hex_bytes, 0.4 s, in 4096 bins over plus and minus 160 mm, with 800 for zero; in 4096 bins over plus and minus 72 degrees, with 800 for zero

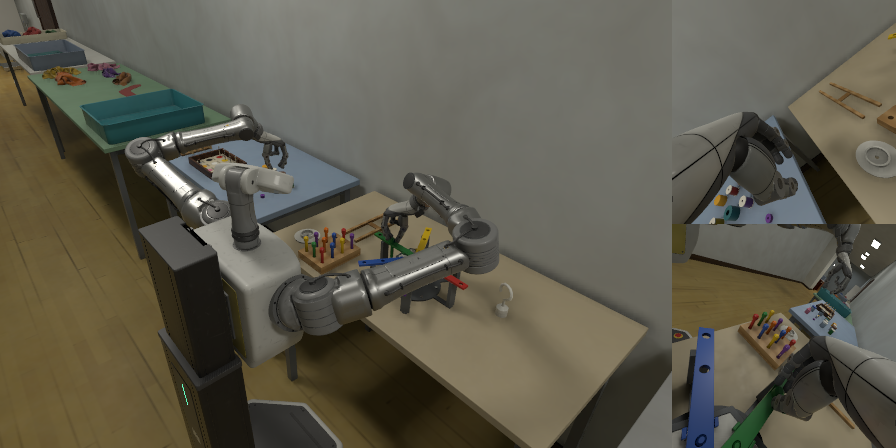R 184 819 1255, -4 100 1, -82 -4 57, 14, tips 16 36 135, 25 67 136, 6 65 137, -11 44 69. L -235 705 1581, 0 100 0, -79 0 -61, 28, tips 15 -28 134, 26 -73 136, 7 -73 135, -11 -43 71. Base. Camera 952, 0 52 85, 100 1 0

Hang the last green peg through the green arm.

8A39406F980D7FB7A8AC07EE7827F38008717F380087E7F28007F980E8008047FE800800800B98800800800800800800800800800800800800800800800
